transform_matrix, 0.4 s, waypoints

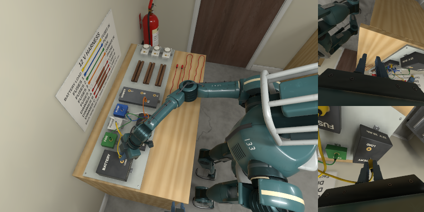R 607 131 153, 46 33 -82, -57 82 1, 12. L 314 280 147, 6 -62 -79, 100 8 1, 26. Base. Camera 388 347 1019, 10 -52 -85, -98 -21 1
right matrix: -0.680 -0.571 0.460 0.607 -0.467 0.821 0.328 0.131 -0.565 0.008 -0.825 0.153; gripper: 0.012
left matrix: -0.059 0.997 0.055 0.314 0.783 0.081 -0.616 0.280 -0.619 0.007 -0.786 0.147; gripper: 0.026
base: 0.000 0.000 0.000

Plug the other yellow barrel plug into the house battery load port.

right matrix: -0.681 -0.568 0.463 0.610 -0.463 0.823 0.328 0.133 -0.567 0.009 -0.823 0.128; gripper: 0.000
left matrix: -0.059 0.997 0.055 0.314 0.783 0.081 -0.616 0.280 -0.619 0.007 -0.785 0.148
